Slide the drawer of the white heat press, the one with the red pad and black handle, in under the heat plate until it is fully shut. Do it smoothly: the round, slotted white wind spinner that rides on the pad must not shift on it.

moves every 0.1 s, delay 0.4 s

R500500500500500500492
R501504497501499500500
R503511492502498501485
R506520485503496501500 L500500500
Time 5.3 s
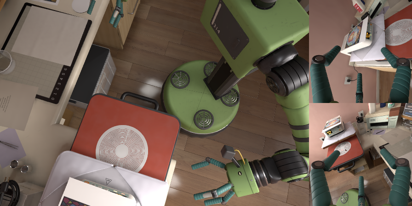C576 R457671363458537417409477536102e509702447 L528658231410534472486536592102e627689251

R509530478504494502493
R513538472506492502500
R516544468507491503492
R520547466508490503500
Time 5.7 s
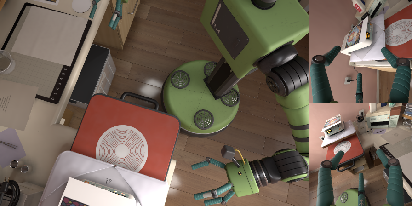C576 R457673362459538417409476534087e510702447 L528658231410534472486536592102e627689251

R522548465508490503493
R525549466508490503500
R526548467507491503493
R528548469507491503500
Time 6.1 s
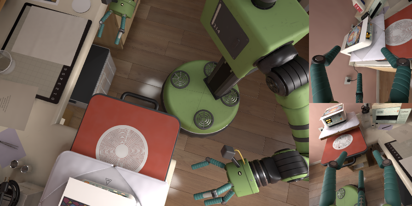C576 R461685352466543416407472524072e512705445 L528658231410534472485536592102e627689251

R530547470507491503500
R531547470507492503500
R532547471507492503500
R530545471506494503500
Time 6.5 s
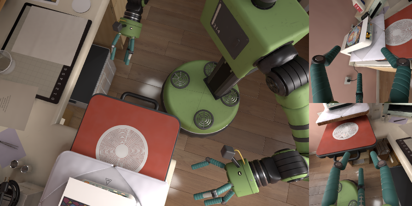C576 R469702341473549417406467511058e514710440 L528658231410534472485536592102e627689251

R526540473504495502500
R519533476503497501500
R511525480
R505516486
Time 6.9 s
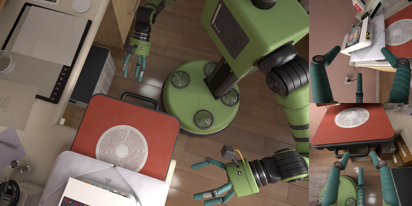C576 R480718331479555419407463499058e519715435 L528658231410534472485536592102e627689251

R501508492
hold
hold
hold
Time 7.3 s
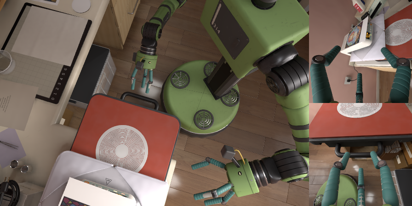C576 R486728323481557420408462495058e524719429 L528658231410534472485536592102e627689251

R498506491500499500500
R496513482
R495517475
R495517476
R496511484
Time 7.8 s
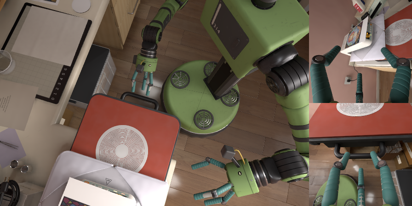C576 R486730321481557420408462494058e524720427 L528658231410534472486536592102e627689251

R498506492
hold
R500500500500500500460
R500500500500500500460e504501499
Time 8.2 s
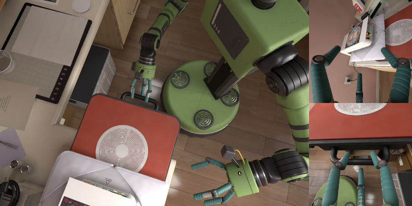C576 R484735314482557420408462494058e523722420 L528658231410534472485536592102e627689251

R500500500500500500460
R500500500500500500460
hold
hold
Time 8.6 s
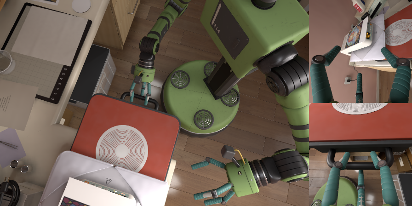C576 R484736313482557420408462494056e523722419 L528658232410534472486536592102e627689251

R501501500
R500501497
R498501492
R496501485
R493501476
R490501464
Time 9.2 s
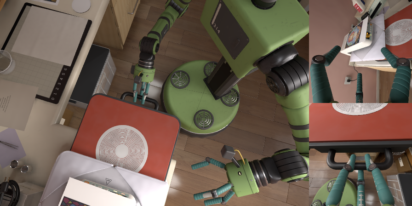C576 R484736313482557420408462494027e524722419 L528658231410534472486536592102e627689251

R487501456
R485501450
R484501446
R484501444
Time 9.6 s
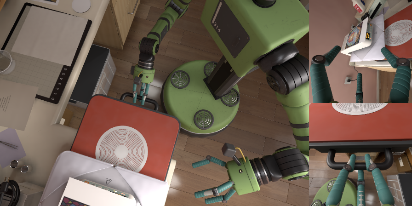C576 R483736311482558420408462494027e523723416 L528657233410534472485537592102e627689251

R483500442
R483500442
R483500442
R483500443
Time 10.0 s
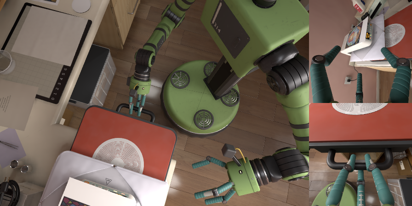C576 R479736298482558420408462493027e519722403 L528657232410534472485536592102e627689251

R483500444
R484500446
R485500450
R487500456
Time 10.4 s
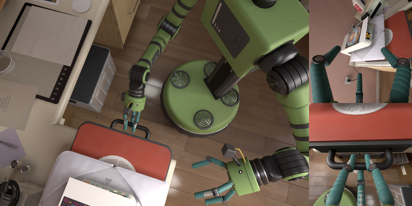C576 R474736281482558420408462493027e514719387 L528657232410534472485536592102e627689251

R489500462e488475469
R491500468e488477475
R492500473e489478479
R493500477e492481483
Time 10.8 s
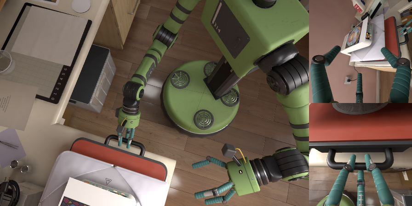C576 R469736265482558420408462493027e509712372 L528657232410534472485536592102e627689251

R494500481e494483486
R495500484e495486488
R496500486e496488491
R496500487
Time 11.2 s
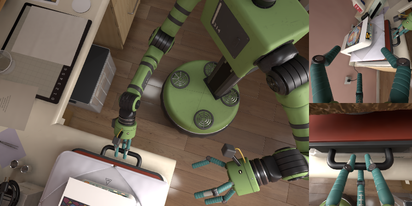C576 R466736255483558420408463493027e505704364 L528657232410534472485536592102e627689251

hold
hold
hold
hold
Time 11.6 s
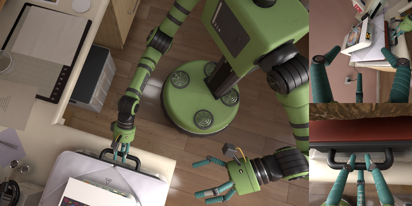C576 R466736253483558421407463493027e503700361 L528657233410534472485537592102e627689251

R498499493
R500499498498500501531
R500499499
R501499500
hold
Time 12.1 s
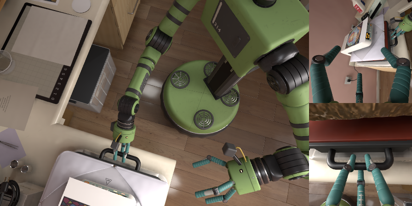C576 R466736253482559421407463493027e503700361 L528657233410534472485537592102e627689251

R501498504
R501495509
R503489516
R506480527
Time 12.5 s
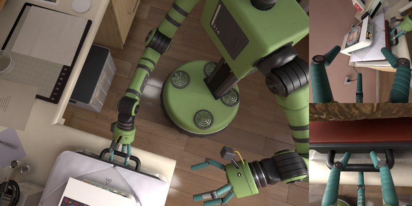C576 R466736252482558420408462493058e503701362 L528658231410535472486536592102e627689251

R508473537
R510469543
R510469544
R509474538
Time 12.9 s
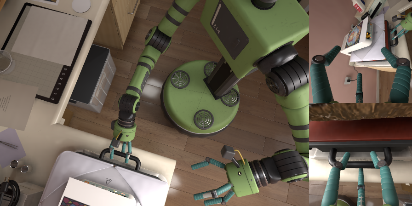C576 R466734255482557420408462494058e503703365 L528658231410534472486536592102e627689251

R507480530
R504488518
hold
hold
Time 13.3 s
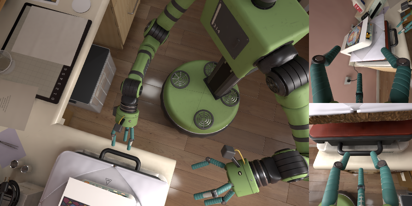C576 R469724268482557420408462494058e501709378 L528658232410534472486536592102e627689251

hold
R500499500
hold
hold
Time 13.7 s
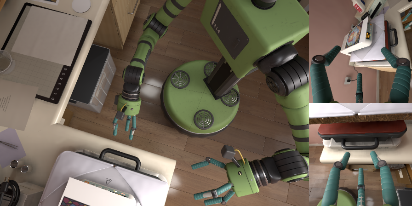C576 R471719276482557420408462494058e500711384 L528658232410534472486536592102e627689251

hold
hold
hold
hold
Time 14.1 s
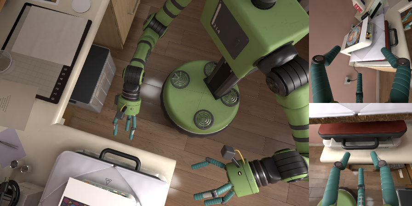C576 R471719276482557420408462494058e500710384 L528658231410534472486536592102e627689251

hold
hold
hold
hold
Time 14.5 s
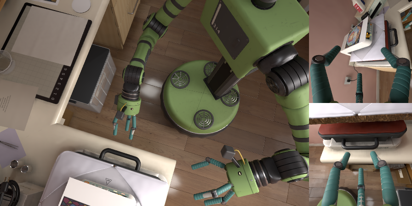C576 R471719276482557420408462494058e500710384 L528658231410534472486536592102e627689251

hold
hold
hold
hold
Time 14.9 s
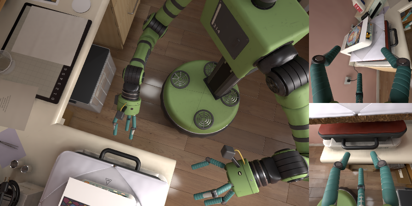C576 R471719276482557420408462494058e500710384 L528658231410534472486536592102e627689251

done
